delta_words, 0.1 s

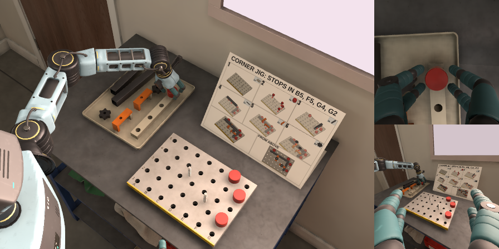R 12 871 278, 16 15 98, 99 2 -16, 112, tips 19 -66 131, 19 66 131, -19 66 131, -19 -66 131. L -53 1143 996, 17 96 21, 78 0 -63, 40, tips 18 28 131, 19 -28 131, -19 -28 131, -19 28 131. Base. Camera 1192, 0 81 59, 100 0 0

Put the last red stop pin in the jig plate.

R right 0 tipaway 0 L down 5 tipaway 0 open 1t500501500i500499500m500499500r500500500
